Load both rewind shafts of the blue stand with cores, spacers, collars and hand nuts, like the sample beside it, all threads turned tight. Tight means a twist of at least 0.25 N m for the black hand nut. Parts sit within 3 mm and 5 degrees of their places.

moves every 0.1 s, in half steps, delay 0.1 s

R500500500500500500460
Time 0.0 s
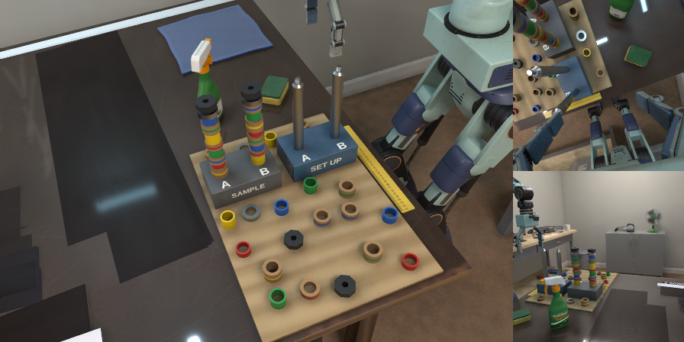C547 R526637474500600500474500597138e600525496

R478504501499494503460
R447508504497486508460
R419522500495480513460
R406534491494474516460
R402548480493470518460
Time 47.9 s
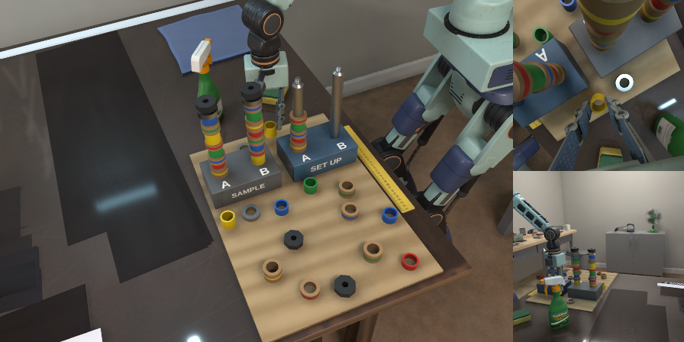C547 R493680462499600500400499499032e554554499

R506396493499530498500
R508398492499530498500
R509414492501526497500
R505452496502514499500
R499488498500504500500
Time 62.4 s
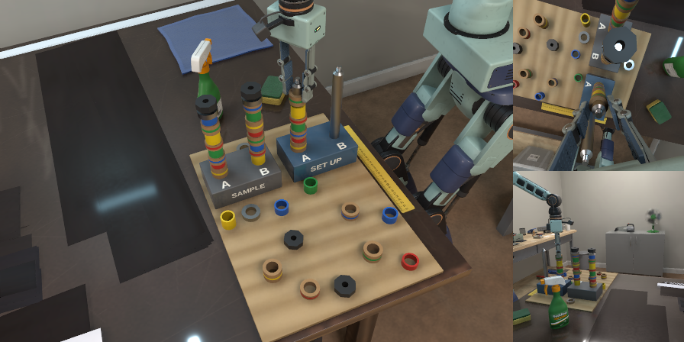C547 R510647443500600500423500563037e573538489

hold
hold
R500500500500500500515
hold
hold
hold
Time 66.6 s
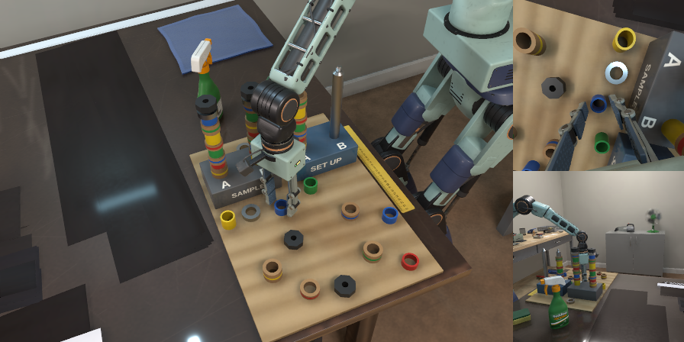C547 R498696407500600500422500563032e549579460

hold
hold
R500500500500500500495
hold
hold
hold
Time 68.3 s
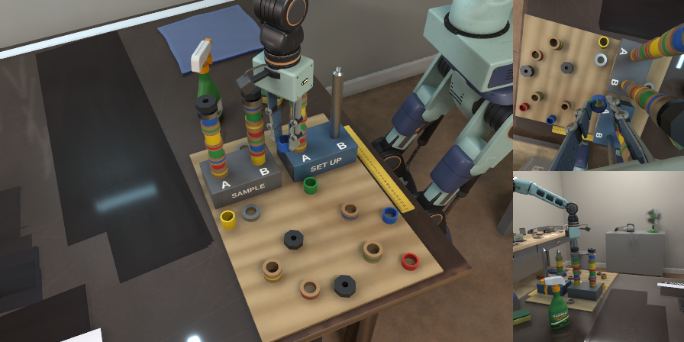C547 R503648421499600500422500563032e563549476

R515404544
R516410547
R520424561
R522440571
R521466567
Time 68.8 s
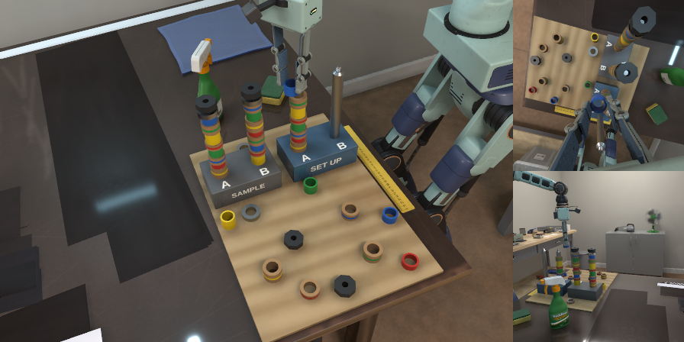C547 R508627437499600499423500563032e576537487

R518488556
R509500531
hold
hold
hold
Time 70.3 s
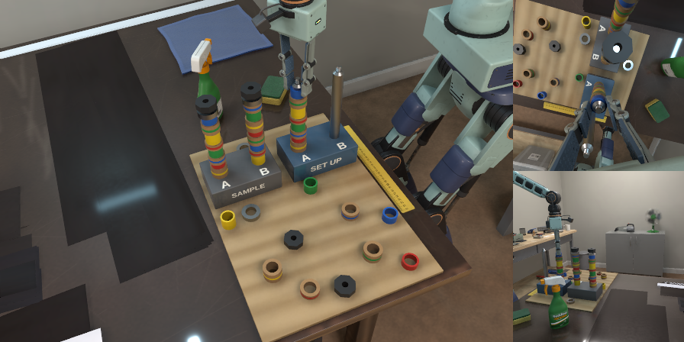C547 R510642443500600500423500563032e575537489

R500500500500500500527
hold
hold
R500500500
hold
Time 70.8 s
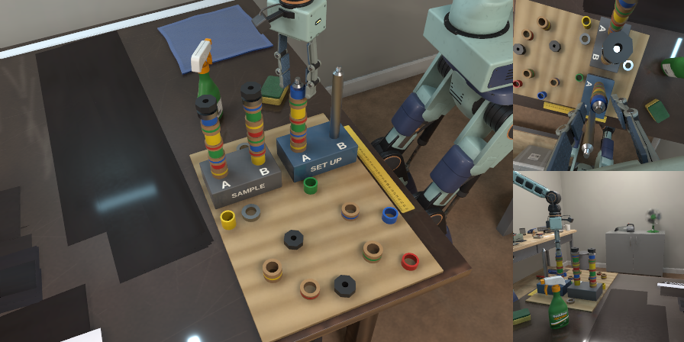C547 R510642443500600500423500563059e575537489

hold
R502504504500498500500
R509518520500492500500
R516536541500482500500
R507554556500474500500
R492568560500470500504
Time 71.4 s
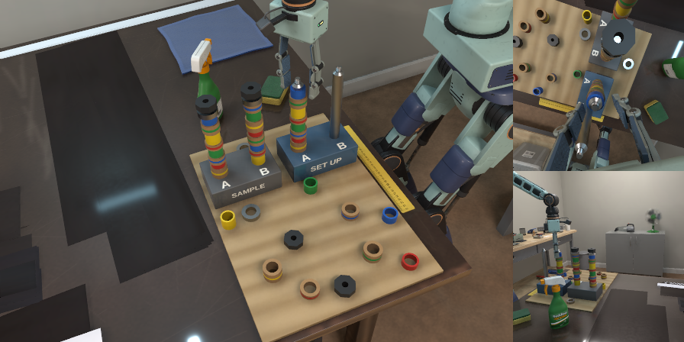C547 R512650451500600500415500553059e575536493

R468574551500468500500
R450574540500470500500
R435568526500472500500
R429566513501472502500
R426564502499472503500
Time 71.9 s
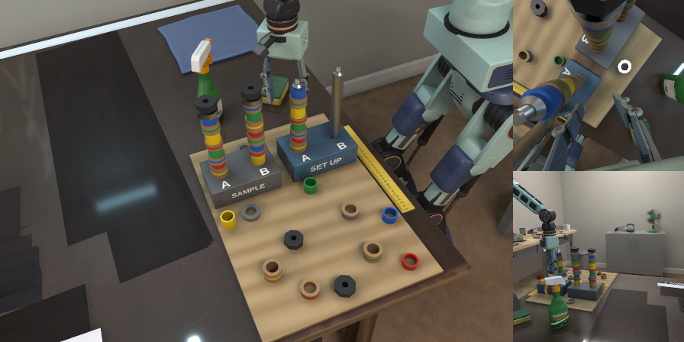C547 R498669460501600500404501527063e559548496

R423564494499470503500
R425564487501472502500
R429562483501474502500
R443548484499480503500
R458534488499486503500
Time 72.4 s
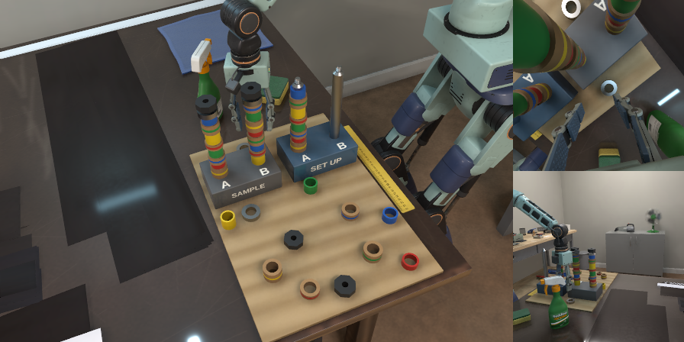C547 R479686457501600500400501502063e543569494

R478516494
R492504497501498502500
hold
hold
R500526500
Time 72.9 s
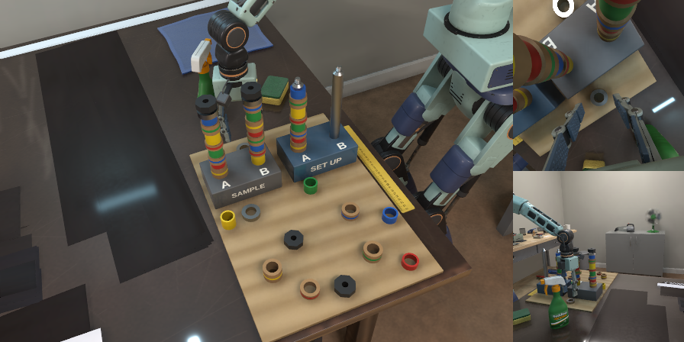C547 R476688456500600500400500499063e542573493

R497552499
R497552499
R500536500
R501516502
Re497504508
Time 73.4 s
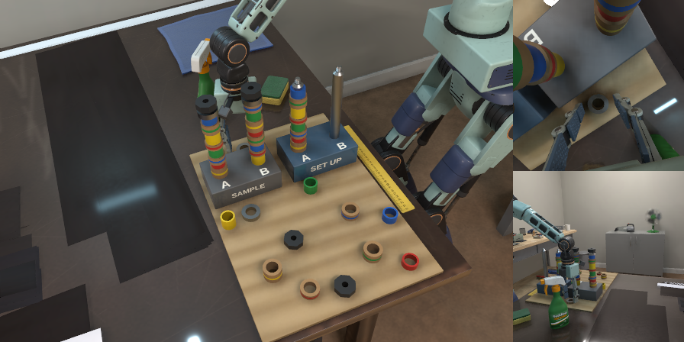C547 R476698456500600500400500499063e539579492

hold
R500500500498500501474
hold
hold
hold
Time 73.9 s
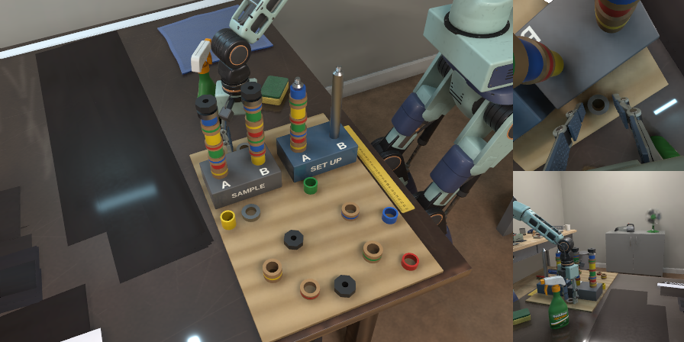C547 R476698456500600500400500499049e539579493

hold
hold
R500500500500500500493
R500500500500500500504
hold
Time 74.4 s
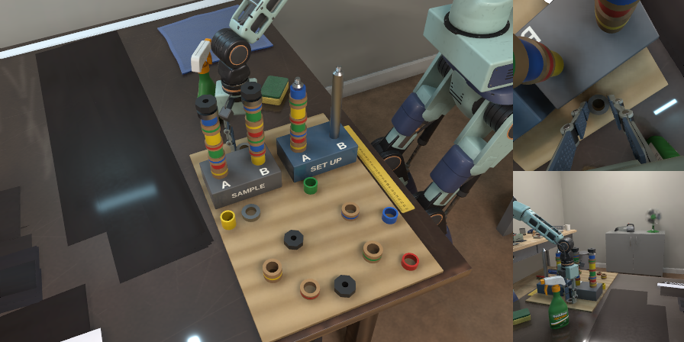C547 R476698456500600500400500499042e539579493

hold
hold
hold
R503466501500510500500
R505428502500522500500
R511402506500530500500
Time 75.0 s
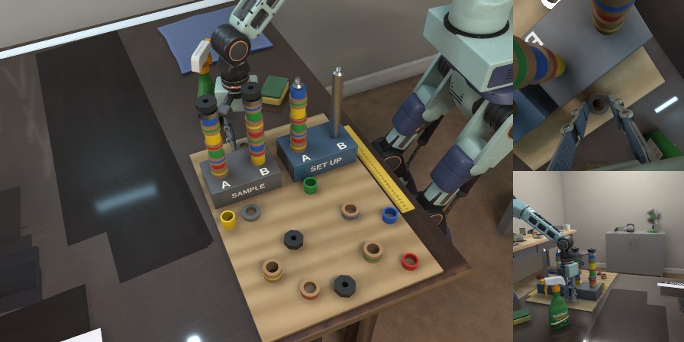C547 R477688457499600500401499510042e541573494

R517396508501534497500
R518392507501536497500
R522390506500538500500
R529394501500536500500
R532394499501536497500
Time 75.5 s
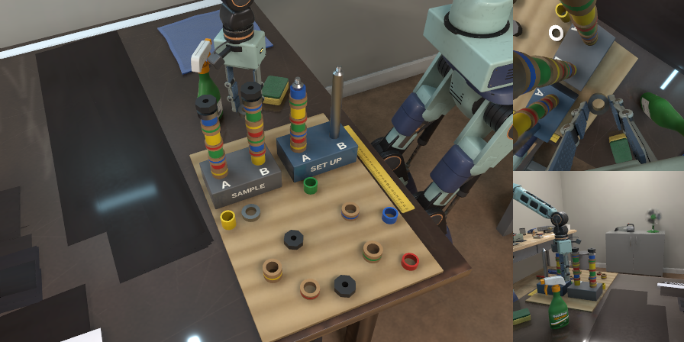C547 R482661458499600500409499540042e554554495

R539396494501538497500
R545398487499538498500
R552406479499538498500
R559416470501538497500
R568430457501538497500
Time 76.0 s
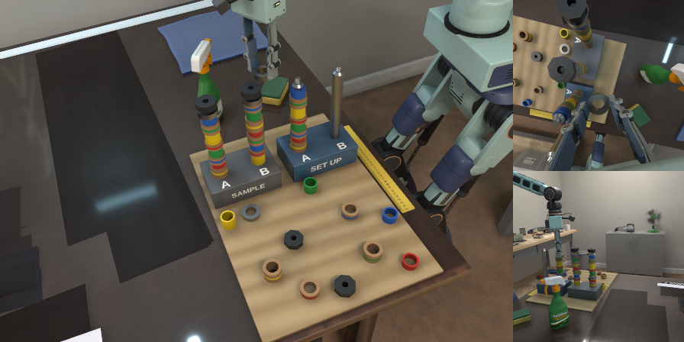C547 R495635454499600500429500571042e570539493

R573446448501536497500
R563466450500530500500
R548482459500522500500
R524492481499512498500
R507498495
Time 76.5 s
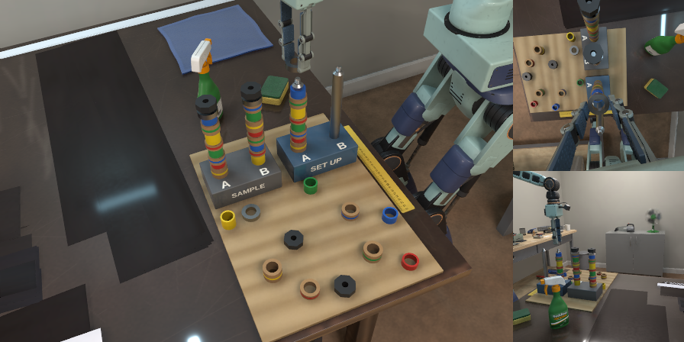C547 R510626443499600500449500586042e581533489

hold
hold
R500532500
R500564500
R500564500
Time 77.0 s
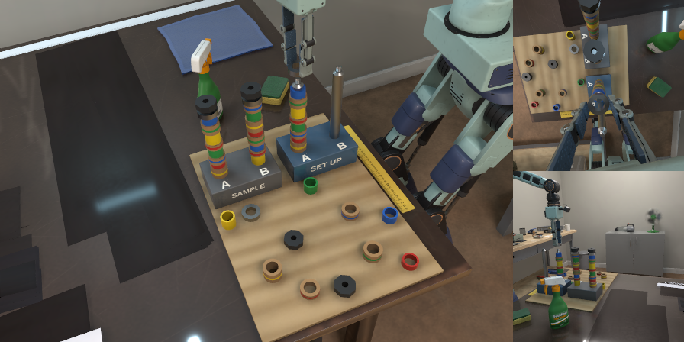C547 R510633443500600500449500586042e579534489

R500542500
R500518500
R500506500
hold
hold
R500500500500500500514
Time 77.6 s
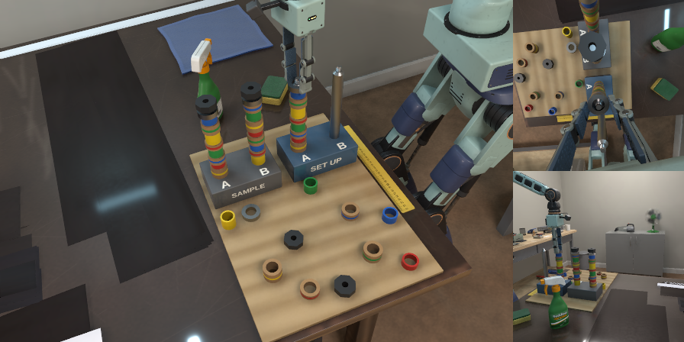C547 R510639443500600500449500586042e578535488

hold
hold
hold
hold
hold
R492486492500502500500
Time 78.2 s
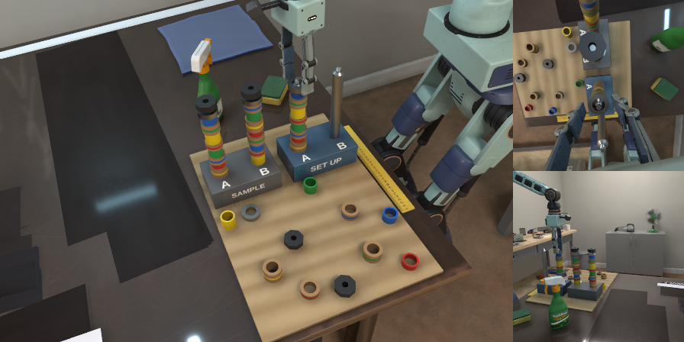C547 R510639443500600500449500586056e578535488

R480464480497506503500
R474460457495512509500
R473472429495520513500
R473500414494526516500
R475532413494526516500
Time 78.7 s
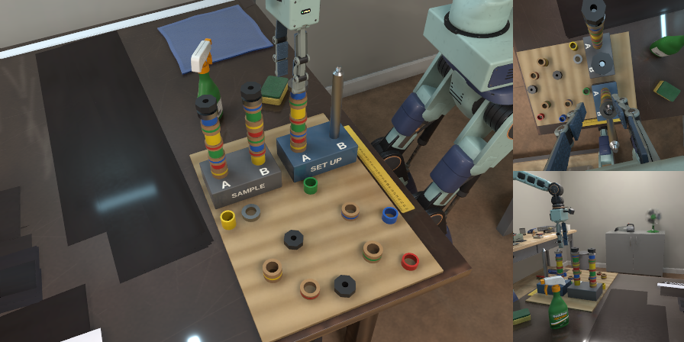C547 R503632429491600496462500592056e576537482

R475556424495526518497
R473572433495526518500
R468580446495524518500
R460582459495524519500
R454584465497524519500
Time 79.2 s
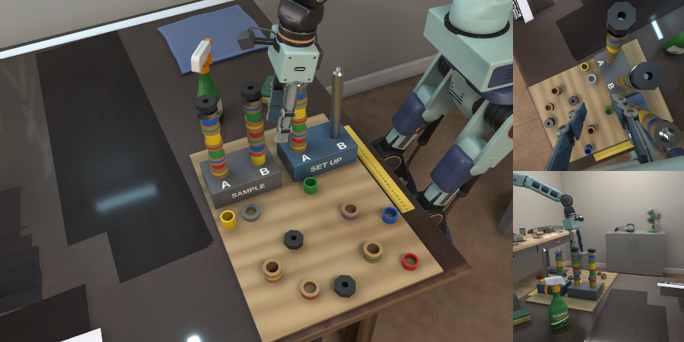C547 R496649413476597496483499598053e571546468

R451584469496522517500e476554445
R444584472498522516500e474562446
R439580476499522518500
R439578475499520518500
R436574474500520515500
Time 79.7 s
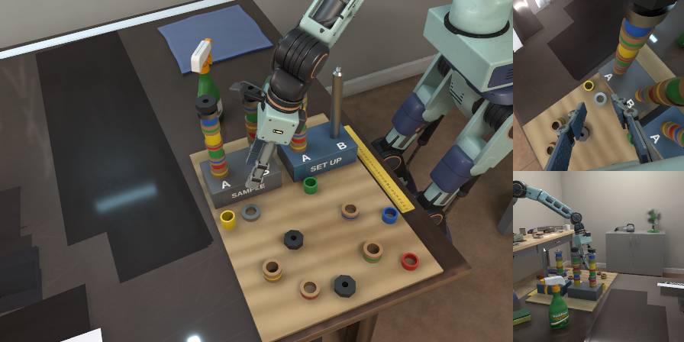C547 R482671404462592502504500600053e565565451

R441562476501518513500
R454546479500512511500
R472526486500508509500
R488510497
R496502502
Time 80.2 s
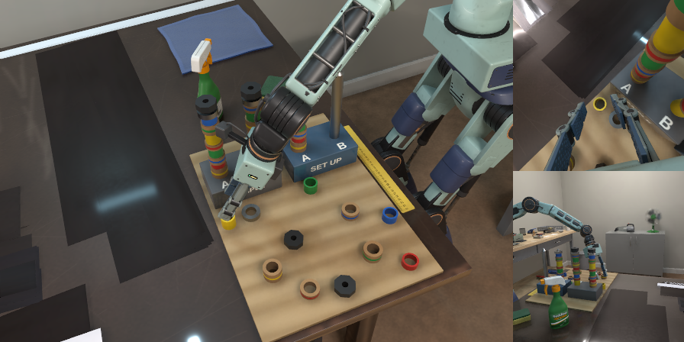C547 R470684398454588508517500599053e561581443

hold
hold
R498526501
R496550500
R496552502
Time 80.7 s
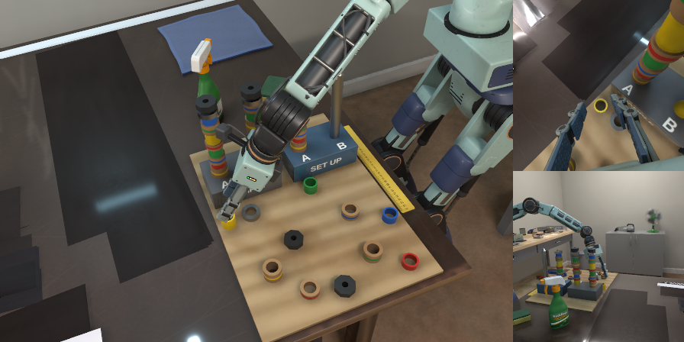C547 R470687399454588507516500599053e560585442

R498534501
R502516499
R502506499
R500500500
R500500500500500500475
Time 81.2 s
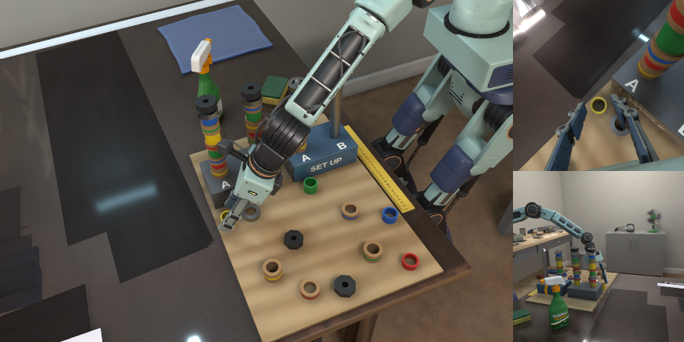C547 R469694398454588507516500599053e560588441

R500500500
hold
hold
hold
hold
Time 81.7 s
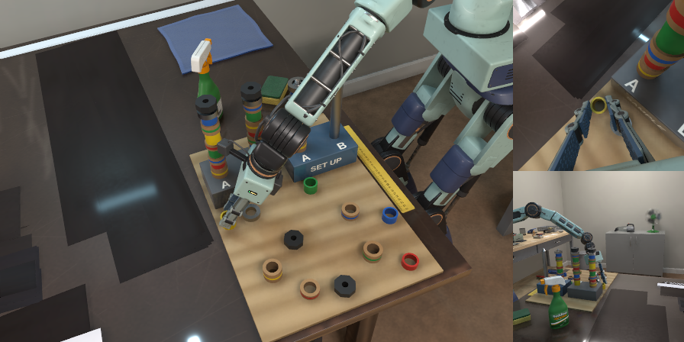C547 R469694398454588507516500599031e560588441

R500500500500500500496
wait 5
Re490500511
hold
R503486503500504500500e496488511
R515456509500510500500e511462506
R532432514500514500500
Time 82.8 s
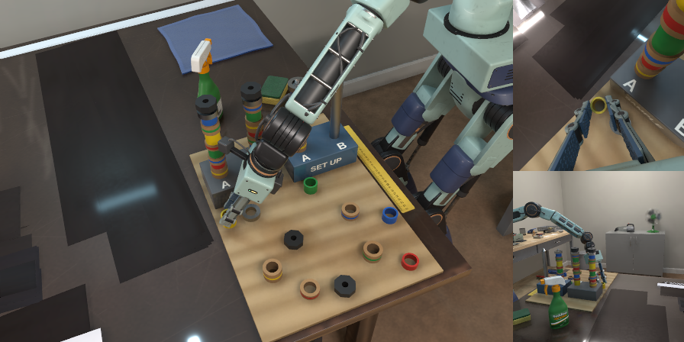C547 R471688400454588509521501598031e560584443

R552420523502518499500
R564420531502518499500
R572422534502516499500
R573426538501516497500
R574428540501514497500
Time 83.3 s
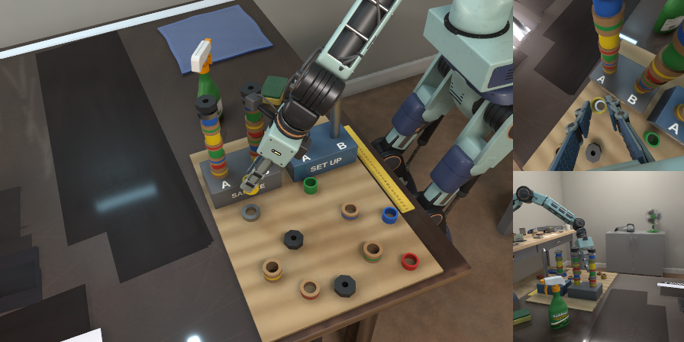C547 R488668407455588515534501594031e574560447

R573428542502514499500
R574428544502514499500
R572428545502514499500
R569428548502514499500
R567428549503514497500
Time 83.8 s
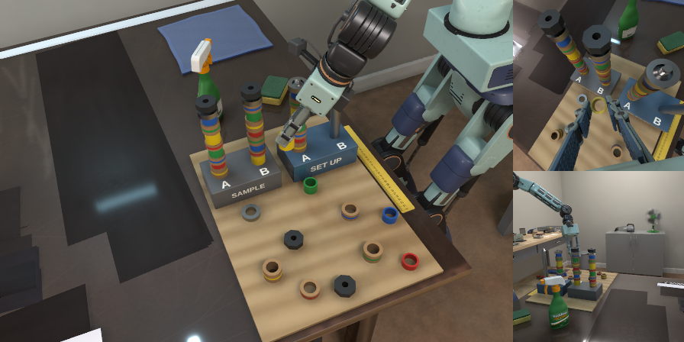C547 R509647421457588521546501589031e591541457

R568428551503514497500
R566428556502514499500
R560430561502514499500
R557436569502516499500
R554446579502518499500
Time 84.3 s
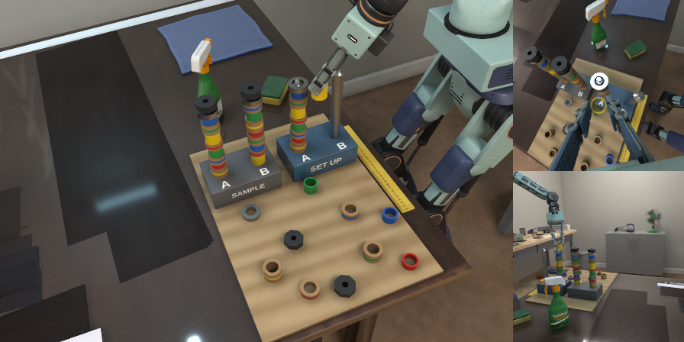C547 R525630436460588526556501583031e605528475

R549462577502514499500
R537482565501510497500
R524496544501508497500
R511500521
hold
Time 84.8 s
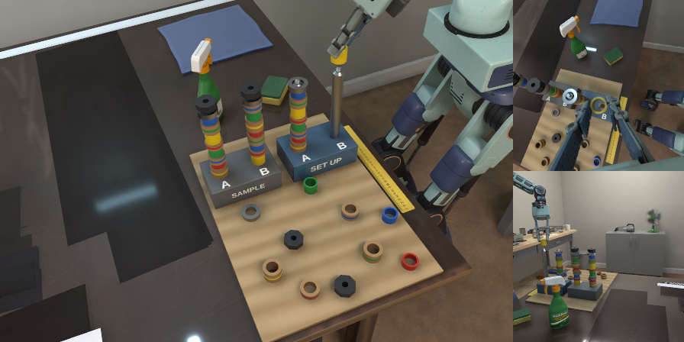C547 R533625451464588529563501578031e612524488

hold
hold
hold
R500522500
R499544498
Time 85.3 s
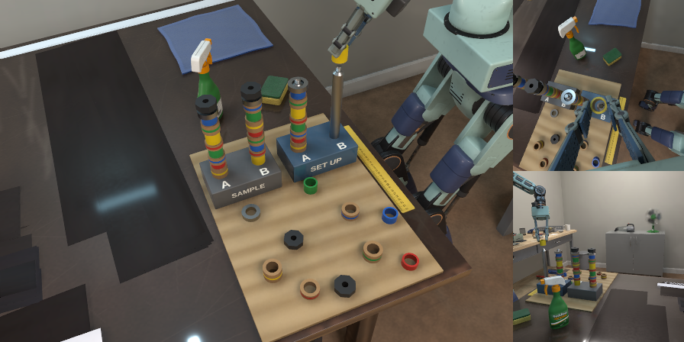C547 R533628451464588529563500577031e612524487

R499544498
R500538500
R500558500
R499586498
R499596498
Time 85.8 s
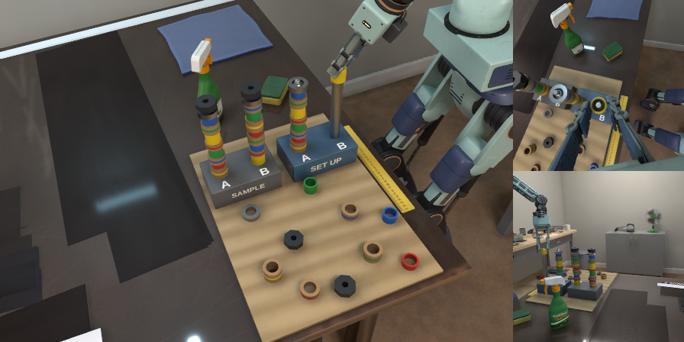C547 R533646451464588530563500577031e607527479

R499594498
R499598498500500500500
R499598498
R498598496
R498590496
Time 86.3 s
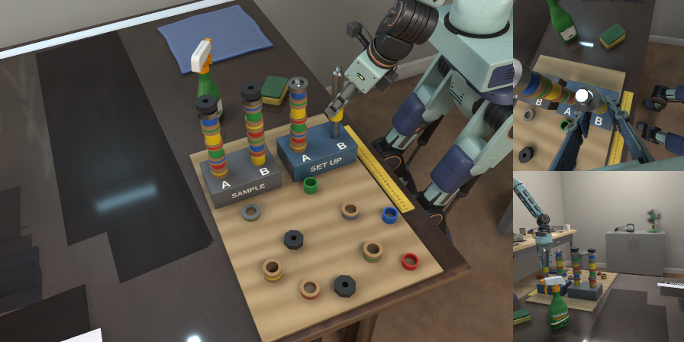C547 R534670451464588530563499577031e598536461

R498566496
R499538498
R499514498
hold
hold
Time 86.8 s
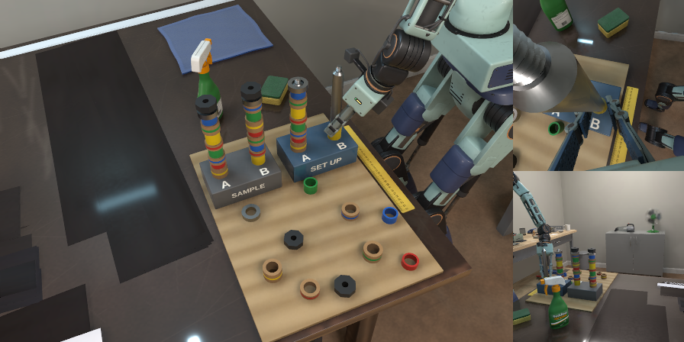C547 R534680451464588530563500577031e595542453

R498500496498500501528
hold
R499500498500500500500
hold
hold
hold
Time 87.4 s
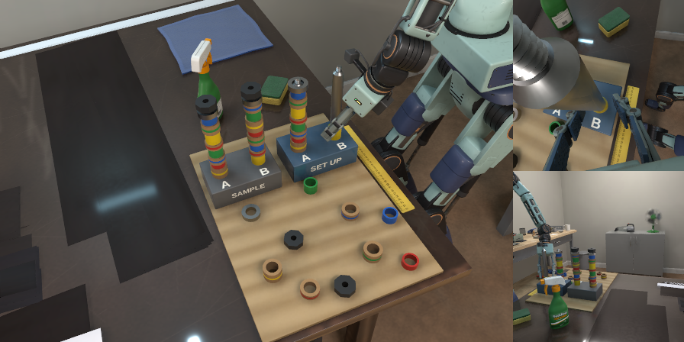C547 R533680450464588530563500577059e595542453

R509500485500498500500
R525500458500496500500e508502494
R529500426500492500500
R515502404500488500500
R495508395500484500500
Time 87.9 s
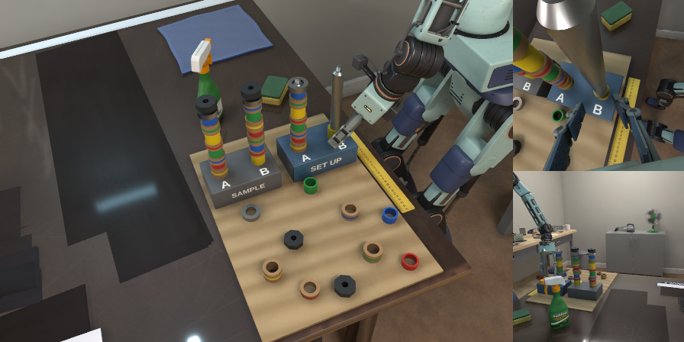C547 R538680439462588528560500580059e597544449

R481510392500480500500
R471508395500476500500
R464508398500476500500
R459510398497476499500
R460510399497476499500
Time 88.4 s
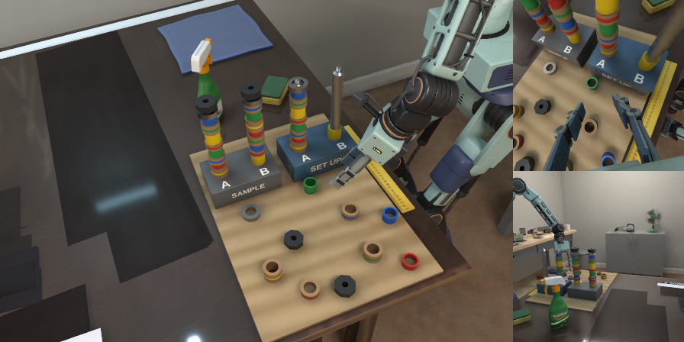C547 R531682409458588521543499590059e592555440

R458508400498474501500
R459508398498474501500
R459510398498474501500
R461510397498474501500
R463508396498474501500e470560481
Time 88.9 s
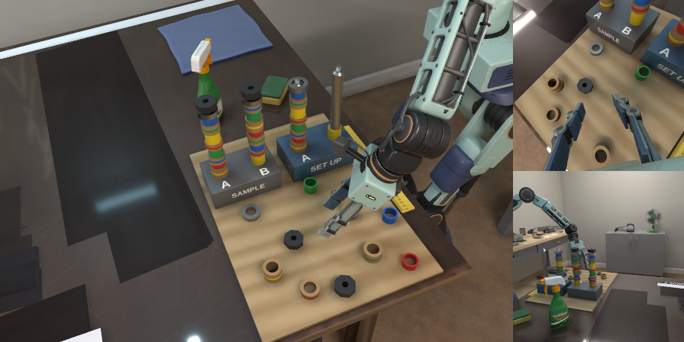C547 R520685381455588511520499598059e584569432

R464508398496474502500e469566479
R467508410496476502500
R473506429498482501500
R483504455498488501500
R492502482
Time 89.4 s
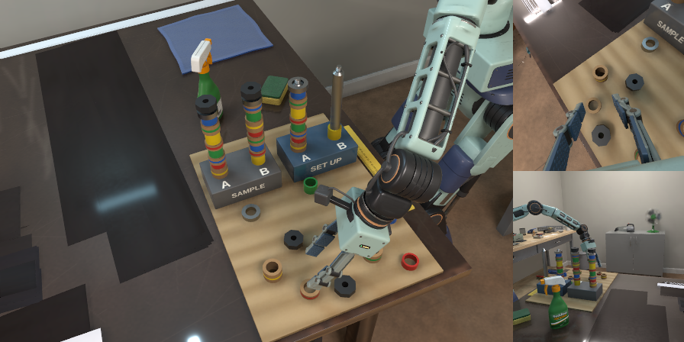C547 R512687357454589501501499600059e578586427

hold
hold
R497526499
R497550497
R497552499
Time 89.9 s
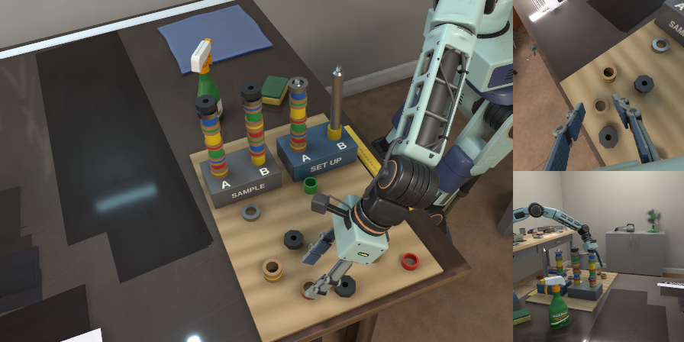C547 R512691356453588500499500600059e578591426

R500532500
R500516500
R499506498
hold
R500500500500500500475
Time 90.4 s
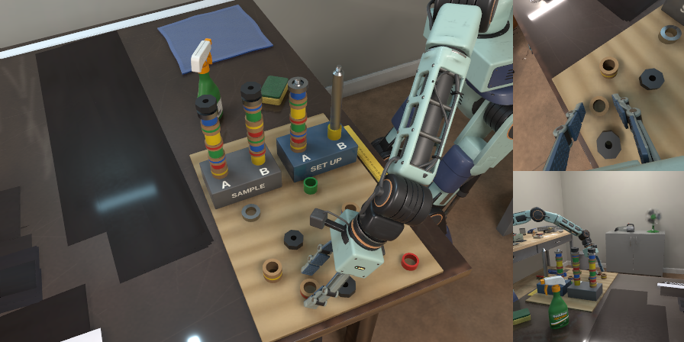C547 R511697355453588499499500600059e578594425

hold
hold
hold
hold
hold
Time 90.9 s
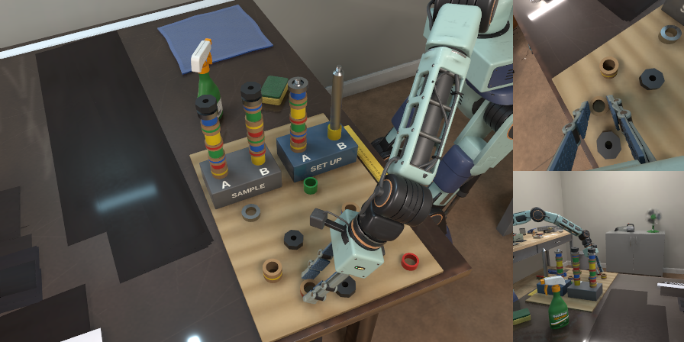C547 R511697355453588499499500600037e578594425

R500500500500500500497
R500500500500500500497
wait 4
R505472515500504500500
R508442534500508500500
R513426553500512500500
R515428570500514500500
R518430580500514500500
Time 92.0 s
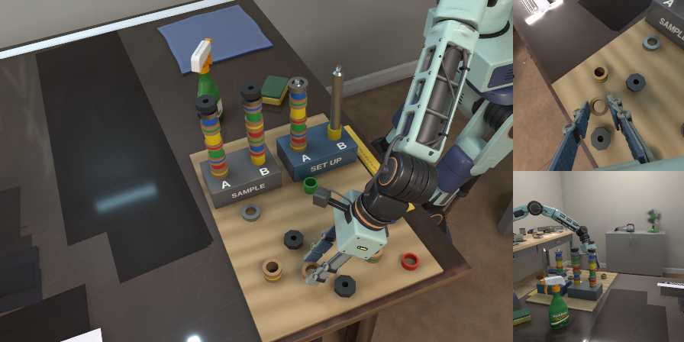C547 R514683366453588502507501600037e581575431

R520430585502512499500
R520434585502512499500e518418551
R519438583502514499500e517426554
R521436587502514499500
R519436588502514499500
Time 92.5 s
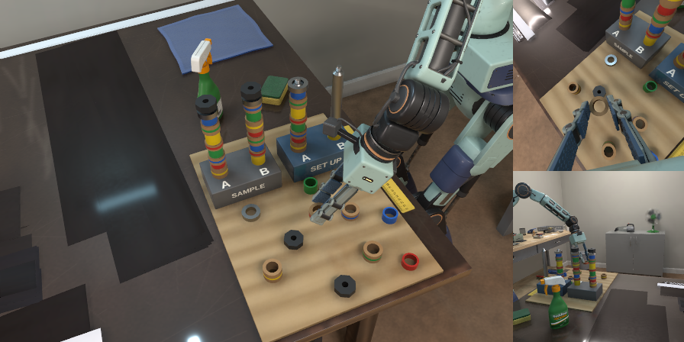C547 R519665390453588507518501598037e587551446

R520438585504514498500
R519438583504514498500
R520436585502514499500
R521434587502514499500
R521436587502514499500
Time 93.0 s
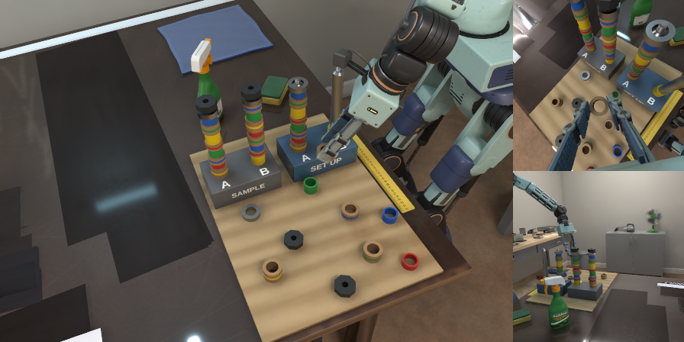C547 R524649411455588513529501596037e596535463

R521436587502514499500
R522438584502516499500
R523442586502516499500
R521450593502516499500
R519460594502516499500
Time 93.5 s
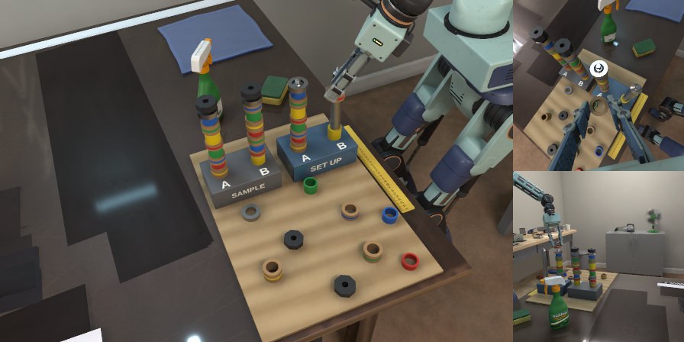C547 R531632438457588519542501591037e608526483

R518476582502514499500
R513492560502508499500
R505500531502504499500
R501500508
hold
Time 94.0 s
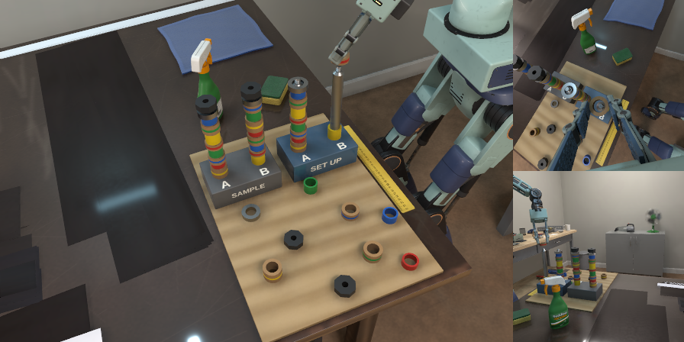C547 R533629451459588522548501587037e614524492

hold
R500520500
R498540501
R497542499
R499538498
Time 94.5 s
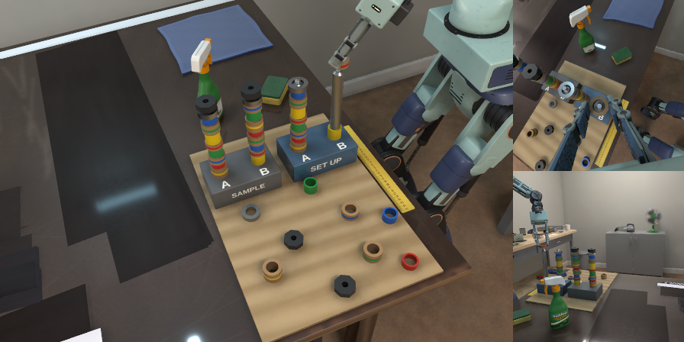C547 R533635451459588523549500587037e611524489

R502550499
R500570500500500500500e466512467
R499580498e459516461
R500582500
R499580498
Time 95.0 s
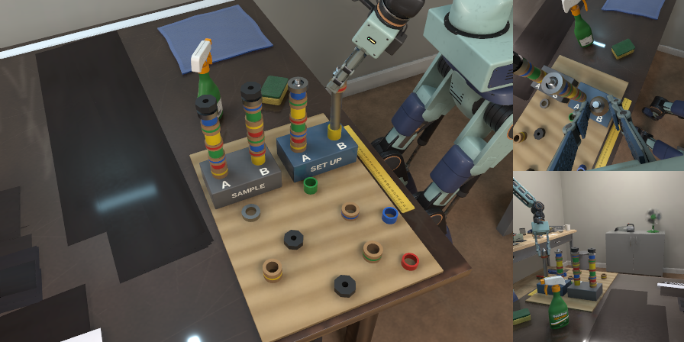C547 R533651451459588523549500587037e602528479

R499580498
R499580498
R499576498
R499556498
R502534499
